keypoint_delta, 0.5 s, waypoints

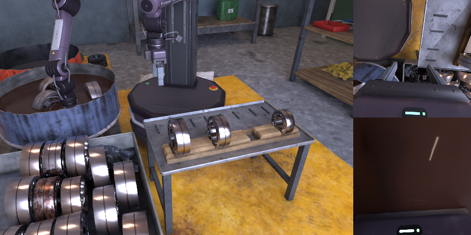R -485 667 1023, 0 100 -1, -51 0 86, 29. L -77 396 945, 0 100 0, 28 0 -96, 80. Base. Camera 872, -1 52 85, 100 1 0

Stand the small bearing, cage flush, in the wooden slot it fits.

R501508505555501548446500457 L500500500 B500500500
